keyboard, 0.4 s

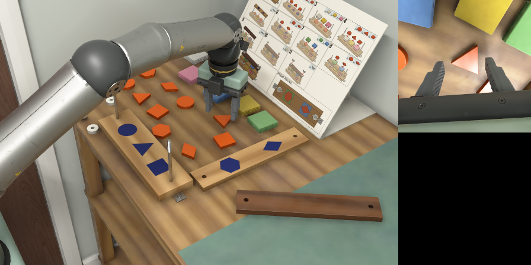R 53 809 1032, 0 100 0, 87 0 -48, 59. Camera 1662, 0 65 76, 100 0 0

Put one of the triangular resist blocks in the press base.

> f6
